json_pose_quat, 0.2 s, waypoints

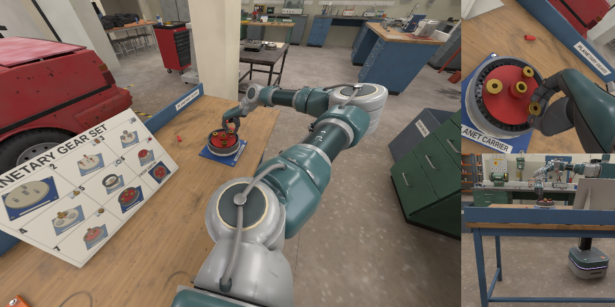R 188 -670 933, 1 -1 -100, 98 -21 1, 18, tips 14 28 125, 23 62 125, 6 61 126, -10 43 56, -22 42 51. Base. Head -78 46. Camera 66 -86 1393, 14 -68 -72, -98 -21 0
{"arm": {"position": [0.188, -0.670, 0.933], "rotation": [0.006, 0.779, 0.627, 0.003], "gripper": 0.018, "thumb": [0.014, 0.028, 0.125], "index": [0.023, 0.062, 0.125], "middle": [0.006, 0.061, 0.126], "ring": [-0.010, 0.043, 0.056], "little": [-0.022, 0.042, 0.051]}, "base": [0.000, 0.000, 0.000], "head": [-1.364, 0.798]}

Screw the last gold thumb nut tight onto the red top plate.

{"arm": {"position": [0.188, -0.670, 0.929], "rotation": [0.006, 0.813, 0.582, 0.003], "gripper": 0.003, "thumb": [0.015, 0.044, 0.120], "index": [0.023, 0.055, 0.123], "middle": [0.006, 0.053, 0.123], "little": [-0.021, 0.042, 0.051]}, "head": [-1.363, 0.798]}
